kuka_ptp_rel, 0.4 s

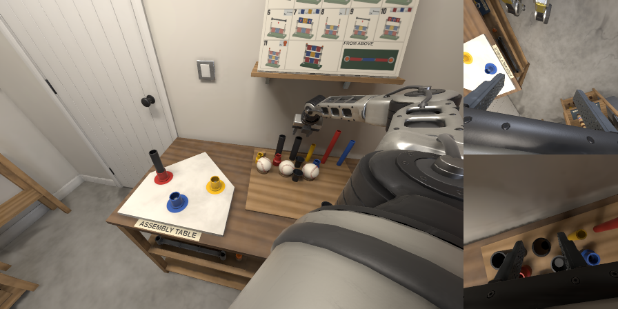R joints 86 92 -107 67 -104 47 46, 344 -751 176, 25 -44 -86, -87 -49 0, 53. L joints 160 40 -112 100 -35 107 -122, 292 177 570, 0 0 -100, 0 100 0, 110. Torso joints 483. Base. Head -43 40. Camera 102 -58 586, 56 -52 -64, -68 -73 0

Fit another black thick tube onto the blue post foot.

R: PTP_REL {A1 -4.69, A2 -3.48, A3 -3.32, A4 -3.35, A5 2.93, A6 -6.66, A7 2.02}
L: PTP_REL {A1 0.05, A2 0.04, A3 0.01, A4 0.05, A5 0.02, A6 0.01, A7 0.03}
